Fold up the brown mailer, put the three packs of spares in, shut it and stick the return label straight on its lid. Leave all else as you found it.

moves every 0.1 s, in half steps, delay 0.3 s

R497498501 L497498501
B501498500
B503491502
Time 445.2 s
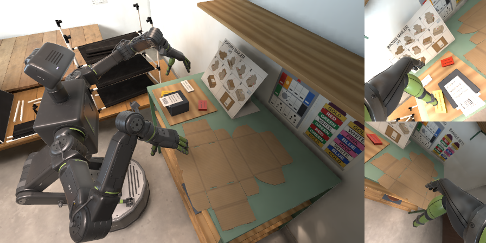C547 R485652355500600501597500526096t515488623i521606624m504606625r487607622l472604602e435646291 L493651479500600499403500474096t515512623i521394624m504394625r487393622l472396602e418640516

B506482504
B508474506
B511466507
B514458508
B516451510
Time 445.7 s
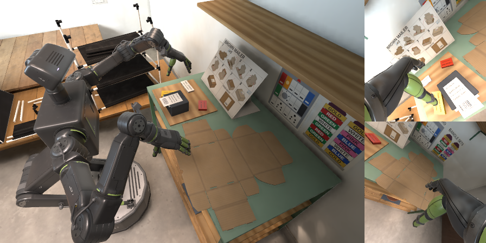C547 R488652353500600501596500527096t515488623i521606624m504606625r487607622l472604602e438646288 L495651477500600499404500473096t515512623i521394624m504394625r487393622l472396602e420639513

B518446511
B519442512
B521439513
B521436514
B522435513
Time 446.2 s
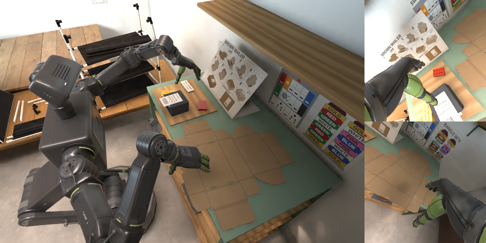C547 R507652332500600501595500530096t515488623i521606624m504606625r487607622l472604602e460646266 L509651456500600499405500470096t515512623i521394624m504394625r487393622l472396602e433640490

B522436513
B521437513
B520440513
B519443512
B517448511
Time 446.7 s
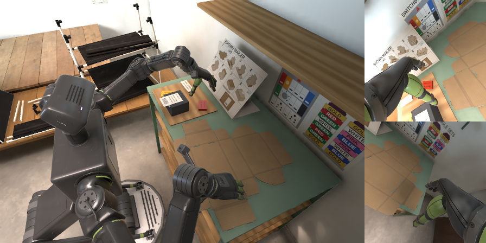C547 R529652311500600501594500535096t515488623i521606624m504606625r487607622l472604602e482646245 L525651435500600500406500465096t515512623i521394624m504394625r487393622l472396602e446640468

B515454509
B513461508
B510469507
B507477505
B505486503
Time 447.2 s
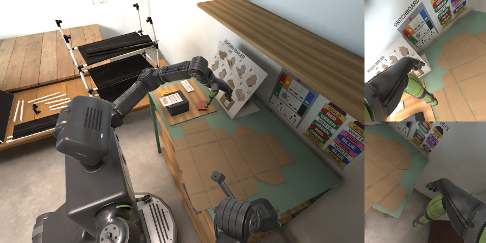C547 R549653293500600501592500538096t515488623i521606624m504606625r487607622l472604602e506646225 L540651417500600500408500462096t515512623i521394624m504394625r487393622l472396602e460640446

B502494501
hold
hold
hold
hold
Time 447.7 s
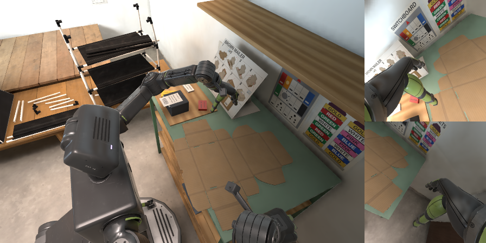C547 R555652288500600501592500540096t515488623i521606624m504606625r487607622l472604602e516646217 L545651412500600499408500460096t515512623i521394624m504394625r487393622l472396602e465640438

R500498500
R497490501e500492500 L497492501e500494500
R495478503e500482500 L495478503e499482502
R496464501e500468500 L495464503e499468502
R497456501e500456500 L497456501e500456500
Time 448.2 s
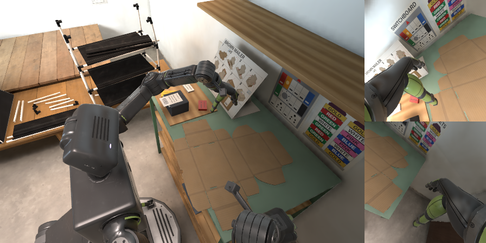C547 R555652288500600501592500540096t515488623i521606624m504606625r487607622l472604602e515646217 L545650412500600500408499460096t515512623i521394624m504394625r487393622l472396602e466639438

R497446501e501452503 L497448501e501452498
R497444501e504454506 L497444501e501452496
R497452501e503460503 L497452501e501458498
R497458501e502462501 L497458501e500460500
R497458501e500460500 L497458501e500460500
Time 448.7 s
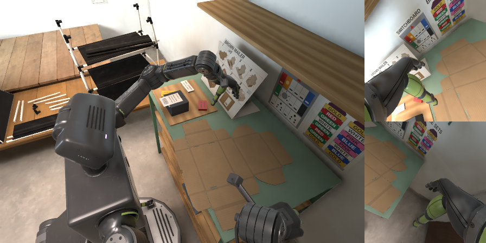C547 R555641288500600501592500540096t515488623i521606624m504606625r487607622l472604602e516637218 L545640412500600500408500460096t515512623i521394624m504394625r487393622l472396602e466630437

R497460501e498460499 L497460501e500462500
R497462501e498464499 L497464501e500464500
R497464501e500466500 L497464501e500466500
R497462501e502466501 L497462501e502466501
R497458501e500462500 L497460501e502462501
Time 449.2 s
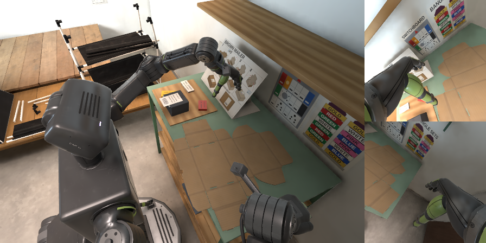C547 R555631288500600501592500540096t515488623i521606624m504606625r487607622l472604602e516626218 L545629412500600500408499460096t515512623i521394624m504394625r487393622l472396602e466619437

R497456501e500458500 L496456499e500458500
R496458501e500460500 L496458501e500460500
R496460501e498462499 L496460501e500462500
R497468501e499466497 L497468501e499468502
R497480501e497474497 L497480501e499476504
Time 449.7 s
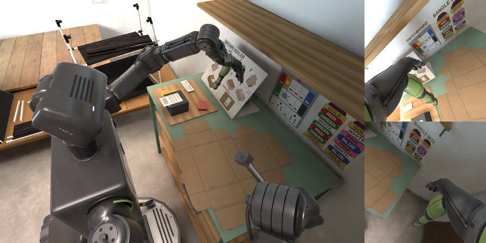C547 R555620288500600501592500540096t515488623i521606624m504606625r487607622l472604602e516616218 L545618412500600500408500460096t515512623i521394624m504394625r487393622l472396602e466609437

hold
hold
hold
hold
hold
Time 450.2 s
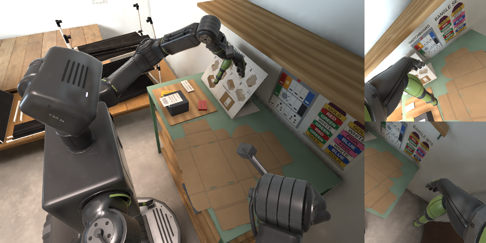C547 R555615288500600501592500540096t515488623i521606624m504606625r487607622l472604602e515609217 L545613412500600500408500460096t515512623i521394624m504394625r487393622l472396602e465602438

hold
R497498503 L497498501
R495500509504498501500
R492504516506496502500
R491508522509494503500
R488510530511494506500
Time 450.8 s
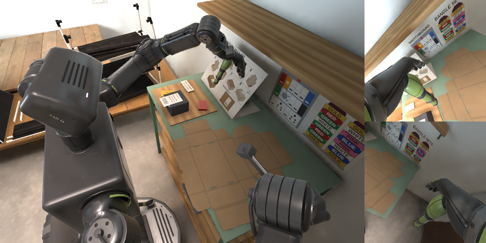C547 R555615289500600501592500540096t515488623i521606624m504606625r487607622l472604602e515609217 L545613412500600500408500460096t515512623i521394624m504394625r487393622l472396602e465602438

R484512537514492509500
R479514544518490510500e496502494
R476518547522490511500e494504494
R473516550525492515500e497506497
R467516556528492518500e498504499
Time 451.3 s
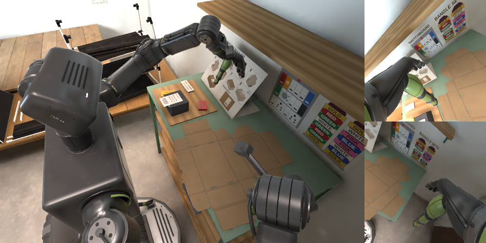C547 R552618297494599511589501546096t515488623i521606624m504606625r487607622l472604602e516610217 L545613412500600500408500460096t515512623i521394624m504394625r487393622l472396602e465602438

R461514559529492520500e499508497
R456512561532492523500e497506497
R455508561537494529500e494506494
R451504560540496532500e495510496
R451498560541498537500e496510494
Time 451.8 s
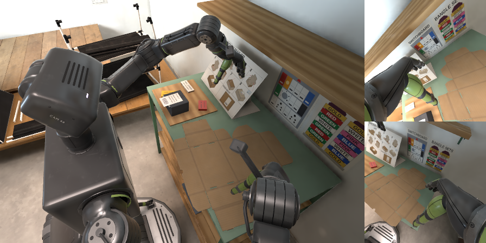C547 R543623312476591533585503553096t515488623i521606624m504606625r487607622l472604602e515611216 L545613412500600500408500460096t515512623i521394624m504394625r487393622l472396602e465602438

R449492557543500542500e495508496
R453484552544504546500e496514494
R460478546545508549500e492512493
R470474541546512553500e494512494
R480470534546516559500e492510493
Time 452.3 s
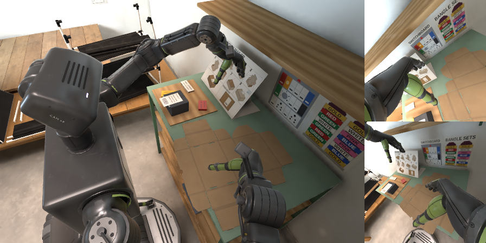C547 R530622328449561561581511558096t515488623i521606624m504606625r487607622l472604602e514613215 L545613412500600500408500460096t515512623i521394624m504394625r487393622l472396602e465602438

R494470525544520563500e494512494
R510472516544526565500e490512492
R525478506544530571500e494512494
R546474501544534584500
R565466496545534606500
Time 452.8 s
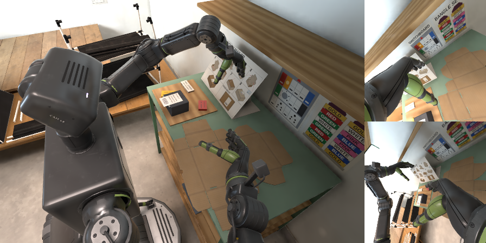C547 R525612338443500582578531555096t515488623i521606624m504606625r487607622l472604602e512616214 L545613412500600500408500460096t515512623i521394624m504394625r487393622l472396602e465602438

R573464497545528618500
R575474495545522618500e523496518
R575488495547520619500e525494519
R572506492548518617500e523492520 Le501498498
R564522492546520614500e522492522
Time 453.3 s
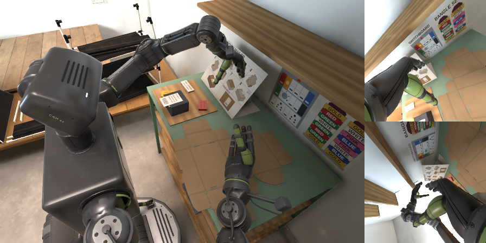C547 R543603338501437578543570557096t515488623i521606624m504606625r487607622l472604602e513618214 L545613412500600500408500460096t515512623i521394624m504394625r487393622l472396602e465602438

R556538491544522614500e522496522
R544550489544524614500e520492521 Le500498500
R533564490543528611500e519490519
R520570492541532606500e521492520
R504574493538534601500e521492526
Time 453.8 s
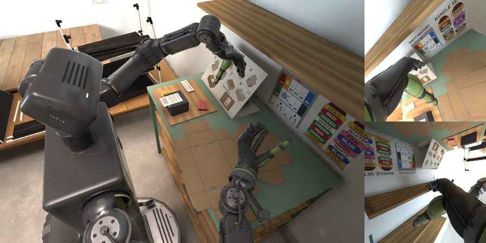C547 R564609334579456544483553583096t515488623i521606624m504606625r487607622l472604602e518616220 L545613412500600500408500460096t515512623i521394624m504394625r487393622l472396602e465602438

R491574491537538599500e517490518
R478572489532540595500e515490518
R468568489528542587500e516492522
R461562491525546582500e517490525
R453558489520548578500e515488524
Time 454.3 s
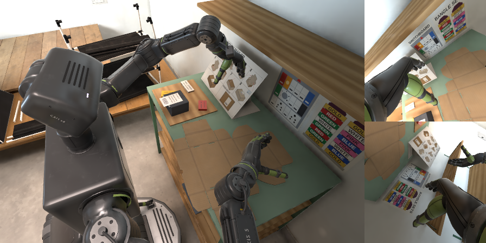C547 R568632331592536513486500599096t515488623i521606624m504606625r487607622l472604602e523614225 L545613412500600500408499460096t515512623i521394624m504394625r487393622l472396602e465602438

R449550487516548573500e513486523
R446544486510548566500e514490521
R444538486505548561500e514492521
R444530486503548554500e511490516
R446524484501546549500
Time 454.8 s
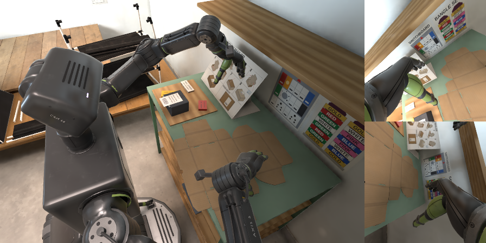C547 R555650327545589494535488593096t515488623i521606624m504606625r487607622l472604602e527611230 L545613412500600499408500460096t515512623i521394624m504394625r487393622l472396602e465602438

R448518485496544543500
R453512484494540538500
R454510485493538534500
R459506484492534529500e505488510
R463504486492530525500
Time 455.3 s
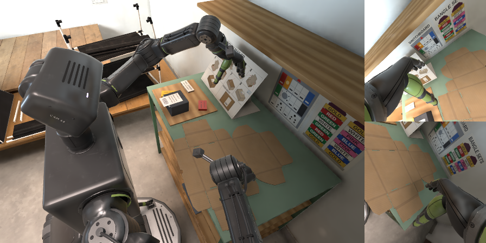C547 R539659322496599486571513569096t515488623i521606624m504606625r487607622l472604602e530610235 L545613412500600499408500460096t515512623i521394624m504394625r487393622l472396602e465602438

R466500487491528522500
R470500490492524518500
R476498490491520514500
R482498492492514510500
R485498495496510507500
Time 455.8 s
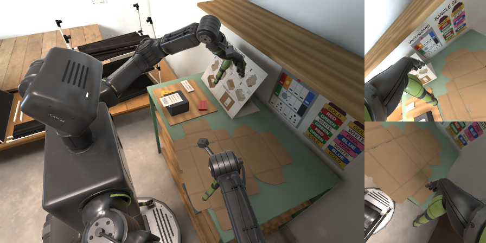C547 R528660318467593484582537545096t515488623i521606624m504606625r487607622l472604602e531608238 L545613412500600500408500460096t515512623i521394624m504394625r487393622l472396602e465601438

R489498496496508505500
hold
hold
R498498499
hold
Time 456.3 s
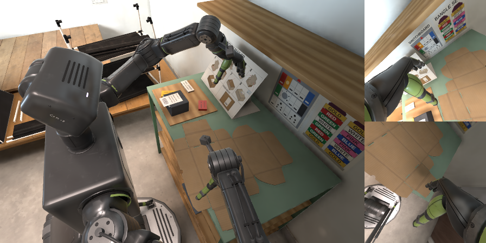C547 R524660316458589483583545533096t515488623i521606624m504606625r487607622l472604602e532607239 L545613412500600499408500460096t515512623i521394624m504394625r487393622l472396602e465602438

R496498499
R496496499
hold
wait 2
Lt501500500i500499500
Lt524485503i501491496m500495499r500499500
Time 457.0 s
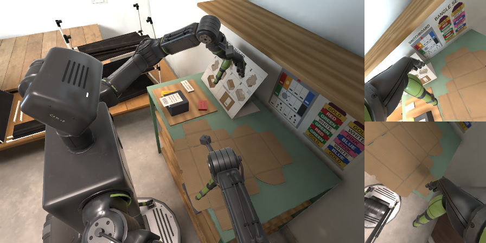C547 R523660316458589483583545533096t515488623i521606624m504606625r487607622l472604602e532607240 L545613412500600499408500460096t515512623i521394624m504394625r487393622l472396602e465602438

Lt552455494i503480490m500483497r499490497l499497498
Lt558426475i505465476m500470490r498479491l496495496
Lt529411456i505468475m500463481r496475486l491488490
Lt494426458i503482483m500476486r496475481l489482483
Lt480457474m500487490r497484486
Lt483482491i500498497m501493493r499490490l496492491
Lt490494498l499496496
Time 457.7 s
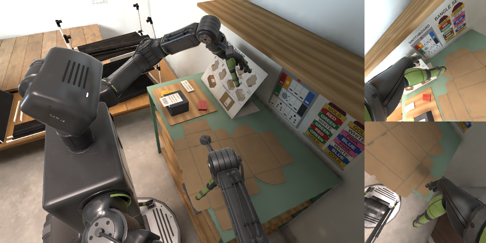C547 R523660316458589483583545533096t515488623i521606624m504606625r487607622l472604602e532607240 L545613412500600499408500460064t580442602i526363604m504363616r485373613l468392600e465602438

Rt501501500i500501500 Lt494497499r500497498l499498497
Rt524515503i501509496m500505499r500501500 Lt496498499m500499499
Rt552545494i503520490m500517497r499510496l499503498
Rt558573475i505535476m500530490r497521491l496505496 Lt500499499r500500499
Rt529588456i505532475m500537481r496525487l491512490 Lr500499498
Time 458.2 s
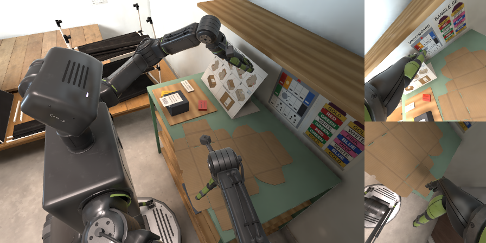C547 R523660316458589483583545533096t515488623i521606624m504606625r487607622l472604602e532607240 L545613412500600499408500460029t557398576i526359601m505347602r483355597l460378586e465602438

Rt494574458i503518483m500528481r496525482l489518483
Rt481544473m501515488r498516486 Lr500499498
Rt483519489i500502497m501506494r499511489l496508491
Rt489506498l499503496
R502506501t494503499 L491506501499500502500
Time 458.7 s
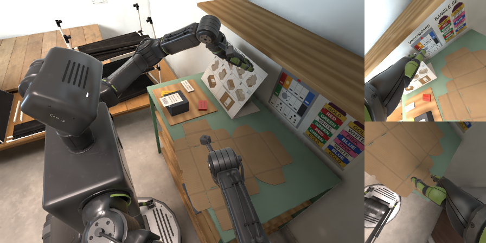C547 R523660316458589483583545533045t575584586i526641600m504647608r484634608l464614595e532607240 L545613412500600499408500460028t556396574i526359601m505347602r483356599l460377585e465602438

R519530506 L471534505497500508500
R535552514 L451560509493502515500
R543560516 L444570511492502518500
R545560517500502500500 L443570513492502518500
R544560514e510522520 L444570511494502517500
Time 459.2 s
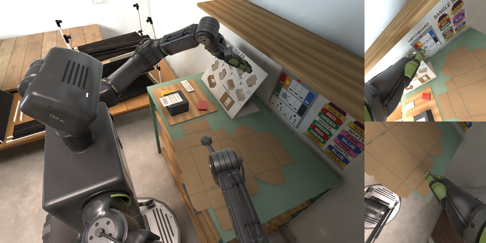C547 R525663316458589483583545533028t556603575i526641601m505653602r483645597l461620588e532608240 L542616412497600499408497460028t556396574i526359601m505347602r483358601l460377585e464603439

R539554511 L444570509494502517500
R522530505 L446570510494500519500
R504508501 L448570512492500518500
L448570512492502516500
L448570510494502517500
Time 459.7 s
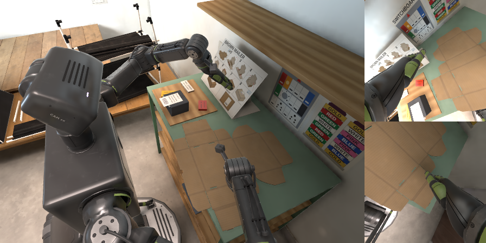C547 R538680321457589483583546532028t556604575i526641601m505653602r483645597l461620588e535616245 L525638415480598492410478463028t556396574i526359601m505347602r483358601l460377585e452616448

L448572510494502517500
L454574510494502517500
L465580511493502515500
L482586511494502511500e482524503
L503592509498500506500e497528497
